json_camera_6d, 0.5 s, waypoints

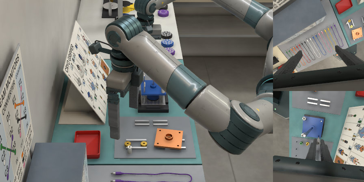R 34 -123 1917, -1 82 58, -100 0 -2, 15. L -32 74 1222, -1 82 58, 34 -54 77, 128. Base. Camera 1979, 1 -82 -58
{"right": {"position": [0.034, -0.123, 1.917], "rotation": [0.015, 0.578, -0.816, -1.000, 0.004, -0.015], "gripper": 0.015}, "left": {"position": [-0.032, 0.074, 1.222], "rotation": [-0.941, -0.202, 0.272, 0.339, -0.542, 0.769], "gripper": 0.128}, "base": [0.000, 0.000, 0.000]}

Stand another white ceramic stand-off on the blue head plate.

{"right": {"position": [0.033, -0.101, 1.933], "rotation": [0.014, 0.578, -0.816, -1.000, 0.003, -0.015], "gripper": 0.007}, "left": {"position": [-0.032, 0.074, 1.222], "rotation": [-0.941, -0.203, 0.271, 0.339, -0.541, 0.770], "gripper": 0.128}, "base": [0.000, 0.000, 0.000]}
